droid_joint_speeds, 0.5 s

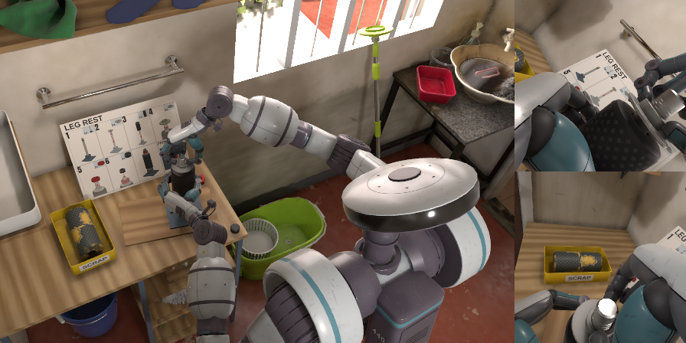R joints 74 15 -56 78 77 -72 -3, 729 149 1074, -25 16 -95, 51 86 0, 18, tips 25 31 133, 26 83 135, 8 56 79. L joints 16 19 -20 111 -33 -39 135, 727 150 997, 82 -54 -15, -55 -84 0, 70, tips 27 -10 153, 32 -100 155, 7 -102 154. Torso joints 549. Base. Camera -284 594 2348, 52 -39 -76, -52 -85 8

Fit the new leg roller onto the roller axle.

[-0.01, 0.00, 0.00, -0.01, -0.01, 0.01, -0.01, 0.98, 0.000, 0.000, 0.000, 0.000, 0.000, 0.000, 0.000, 0.000, 0.000, 0.00, 0.00, 0.00, 0.00, 0.00, 0.00, 0.00, 0.53, 0.000, 0.000, 0.000, 0.000, 0.000, 0.000, 0.000, 0.000, 0.000, 0.000, 0.000, 0.000, 0.000]
